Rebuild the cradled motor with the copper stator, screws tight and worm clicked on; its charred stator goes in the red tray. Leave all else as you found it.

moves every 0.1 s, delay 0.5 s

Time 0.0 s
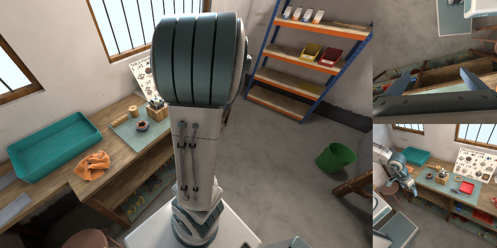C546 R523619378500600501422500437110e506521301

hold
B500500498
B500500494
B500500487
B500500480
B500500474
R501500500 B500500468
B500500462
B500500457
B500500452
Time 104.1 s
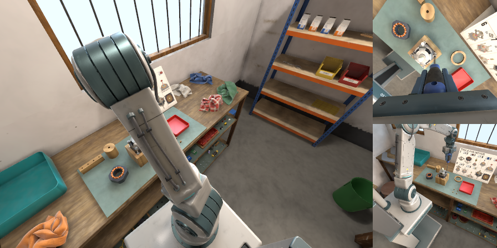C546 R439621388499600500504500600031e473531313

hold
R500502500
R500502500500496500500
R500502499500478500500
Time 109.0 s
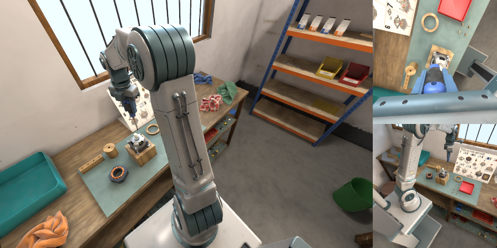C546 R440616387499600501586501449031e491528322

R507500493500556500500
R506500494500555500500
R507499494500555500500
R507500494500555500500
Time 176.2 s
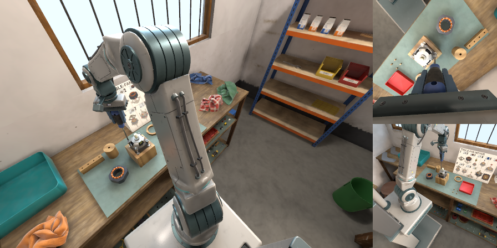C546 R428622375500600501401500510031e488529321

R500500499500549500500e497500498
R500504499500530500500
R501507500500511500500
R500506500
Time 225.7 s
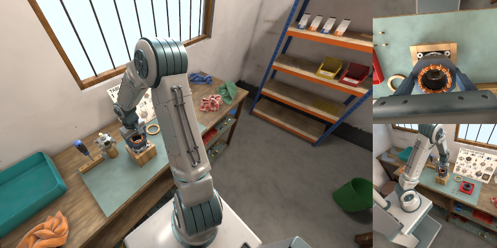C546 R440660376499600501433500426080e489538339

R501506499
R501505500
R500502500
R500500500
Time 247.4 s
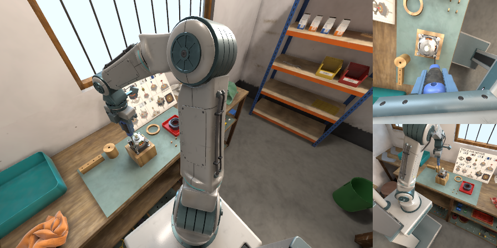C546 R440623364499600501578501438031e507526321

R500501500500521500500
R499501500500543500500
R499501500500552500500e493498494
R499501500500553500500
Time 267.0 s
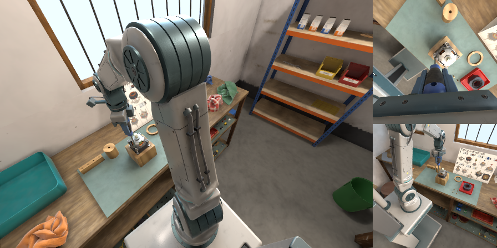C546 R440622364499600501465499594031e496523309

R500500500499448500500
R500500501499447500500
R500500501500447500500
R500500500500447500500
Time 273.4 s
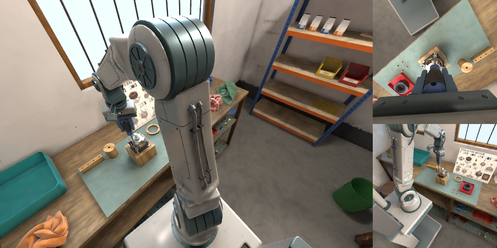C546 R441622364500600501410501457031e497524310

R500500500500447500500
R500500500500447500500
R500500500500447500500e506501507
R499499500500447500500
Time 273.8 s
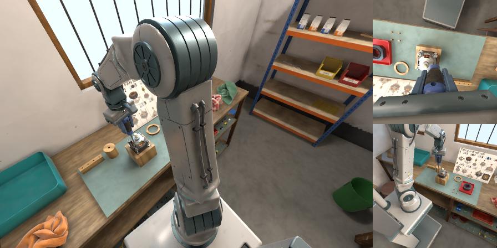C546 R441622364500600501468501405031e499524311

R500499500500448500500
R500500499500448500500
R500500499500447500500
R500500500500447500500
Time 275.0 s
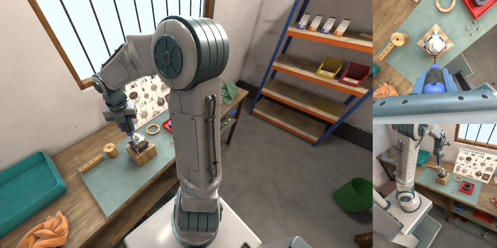C546 R440624364500600501598500518031e504525318

R500502500500523500500
R499502500500546500500
R499502500500554500500
R500502500500554500500
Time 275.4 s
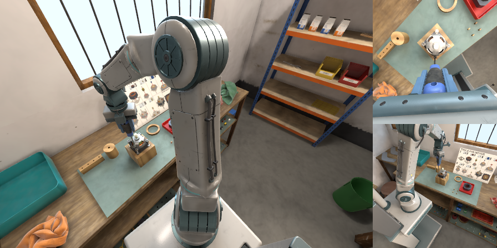C546 R440624364499600501598500519031e504525318

R500502500500555501500
R500502500500555500500
R499502500500554500500
R500502501500554500500
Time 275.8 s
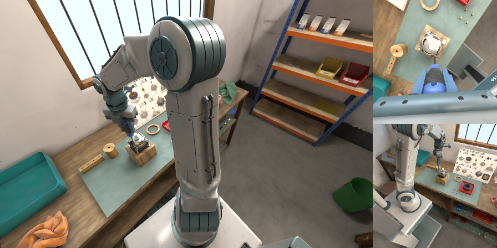C546 R440624364500600501590501457031e502525316

R500502501500555501500
R500502501501555500500
R500502500501555500500
R500502500501555500500
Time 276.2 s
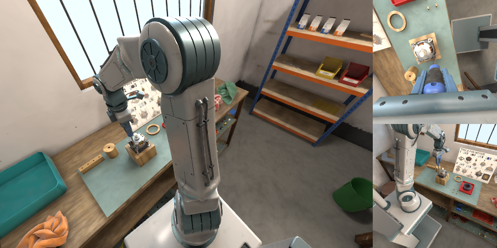C546 R440624364500600501541501409031e499524314

R500502501501554500500
R500502501500554500500
R500502501500555500500e499500500
R500502500501555500500
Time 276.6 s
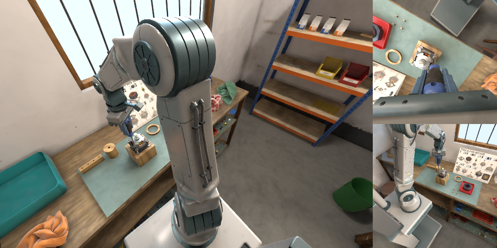C546 R441624364500600501462501407031e497524312

R501502500501555500500
R500502500501555499500
R500502501500554499500
R501502501500554500500
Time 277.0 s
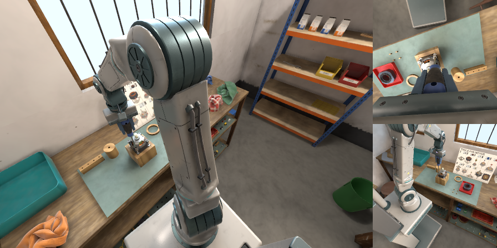C546 R440624364500600500407500463031e496524311

R501502500500555500500
R500502500500555499500
R500502500500555499500
R500501500500551499500
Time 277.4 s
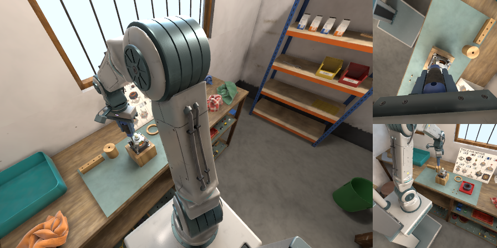C546 R440624364500600500409500541031e495524310

R501498500500532500500
R501494500499508500500
R501494500500480499500
R501497501500459499500
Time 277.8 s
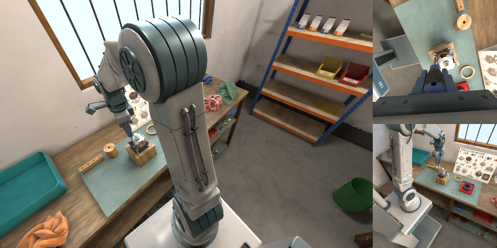C546 R440624364499600501467499594031e494523308

R500499501500449500500
R501500501500447500500
R501500500500447500500
R500500500500448500500
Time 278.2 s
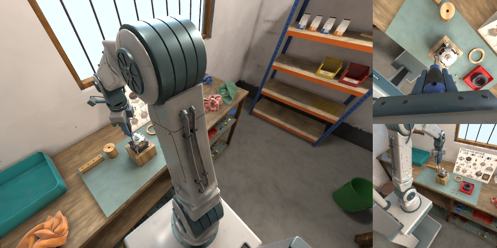C546 R440623364499600500481499598031e494523307

R500500500500447500500e505500505
R501500500499447500500
R501499501499447500500
R500499500500447500500
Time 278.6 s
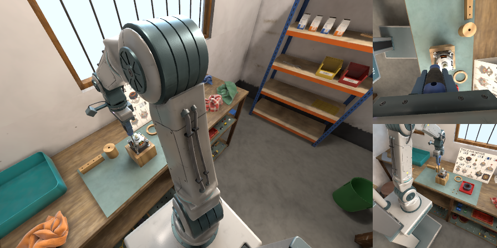C546 R441622364500600501417500556031e495523308

R500500500500447500500
R500500500500447500500
R500500501500448500500
R500500501500448500500
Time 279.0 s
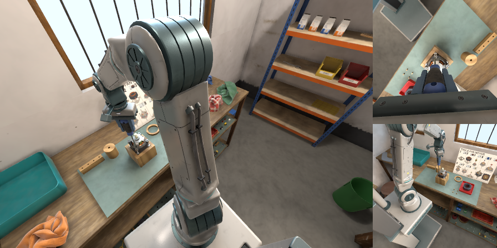C546 R441623364500600500402500480031e497524310

R500500500500447500500
R500500501500447500500
R499500500500447500500
R499499500500447501500
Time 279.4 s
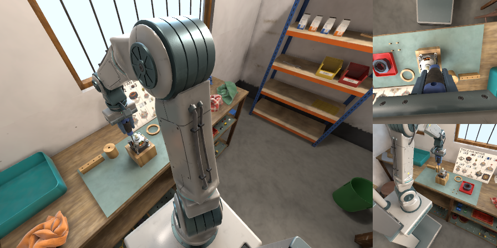C546 R441623364500600501446501416031e498524311

R500499500500447501500
R500500500500447500500
R500500500500447500500
R499500500500447500500e507502506
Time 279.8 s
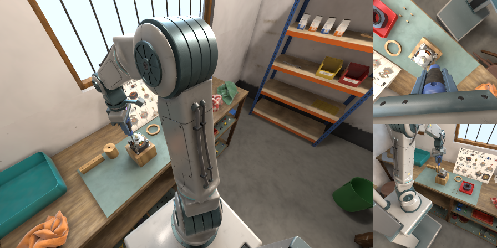C546 R440623364500600501523501403031e499524312

R500499499500447500500
R500500500500451500500
R500504500500469500500
R500507500
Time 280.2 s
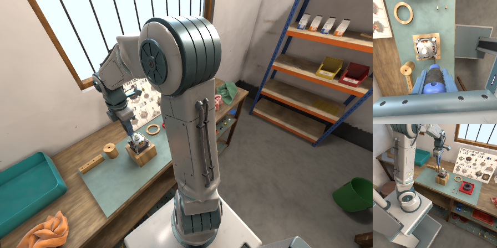C546 R440623364499600501586501449031e500524313

R500505500
hold
R500502500
hold
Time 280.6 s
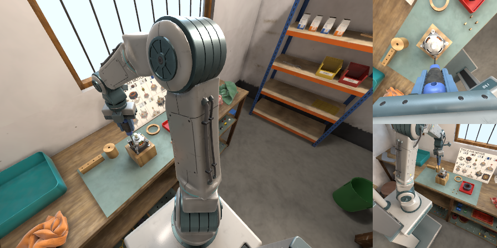C546 R440623364500600501599500512031e503525316

R500502500500504500500
R500502500500523500500
R500502500500543500500
R500502500500553500500
R500502500500555500500
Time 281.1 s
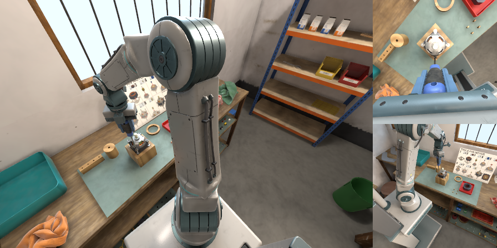C546 R440624364499600501599500513031e502525317

R500502500500555500500
R500502500500555500500
R500502500500555500500
R500502500501555500500
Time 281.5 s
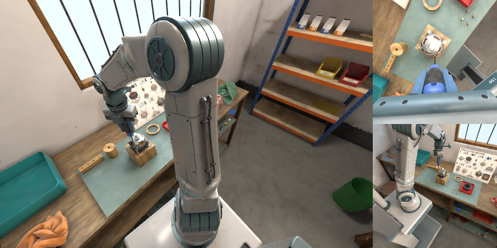C546 R440624364500600501596501471031e500524315

R500502500501555500500
R500503501500555500500
R500503501500555500500
R500503501501555500500
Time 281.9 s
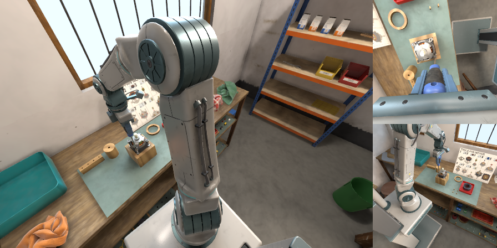C546 R440624364500600501536501407031e498524313

R500503500501555500500
R501503501501556500500
R501503501501556500500
R500503500501555500500
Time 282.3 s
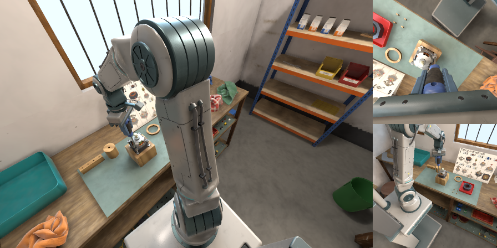C546 R440624364500600500466500406031e497524312

R500503500501555499500
R500503501500555499500e499500501
R501503501500555500500
R501503501500556500500
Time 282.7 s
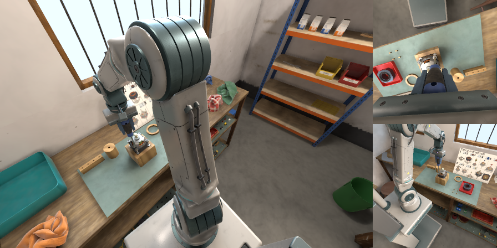C546 R440624364500600500408500461031e495524310

R500503500500556499500
R500504500500552499500
R501504500500534499500
hold
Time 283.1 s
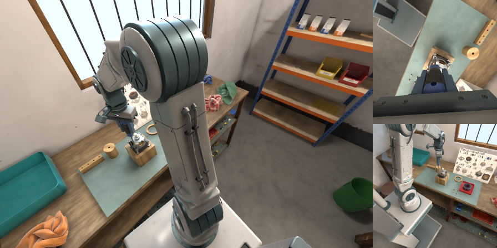C546 R440624364500600500408500539031e495524309

hold
hold
R500504500499515500500
R500504500499528500500
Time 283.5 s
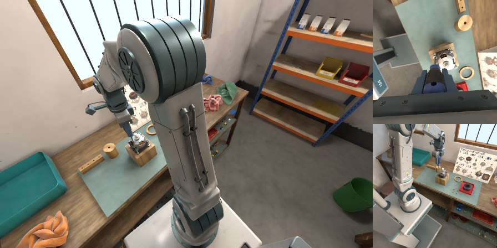C546 R440624364499600501459499591031e494524308

R499504500499533500500
R499504500500532500500
R500504500500521500500
R500504500500509500500
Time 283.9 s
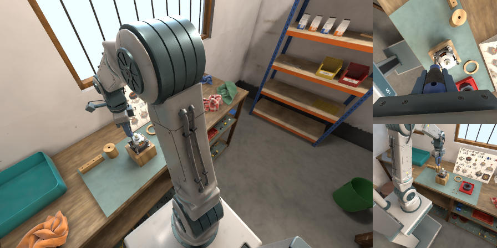C546 R440624364499600501465499594031e494523308

R500504500499504500500
hold
hold
R500504500500501500500
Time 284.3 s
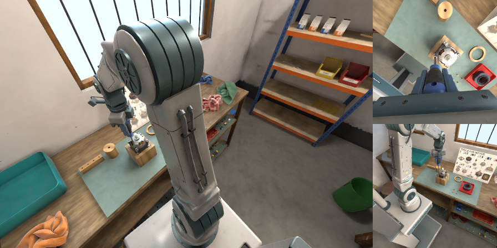C546 R440624364499600501506499600031e493523308

R500503500500498500500
R501502500499494500500
R501499500499489500500
R501491500500480500500
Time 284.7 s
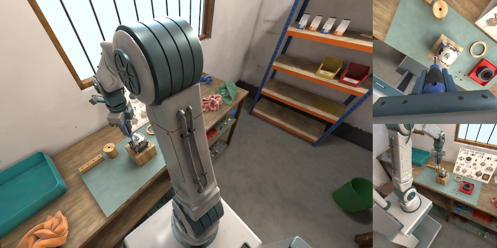C546 R440624364499600501509499600031e493524308

R500482500500471500500
R500478500500460500500
R501479500500450499500
R501480500500446500500
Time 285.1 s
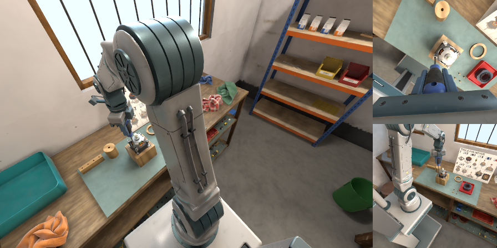C546 R440624364499600500500500600031e493523307

R501480500500446500500
R501480501500446500500
R500482502500445500500
R500487507500445500500
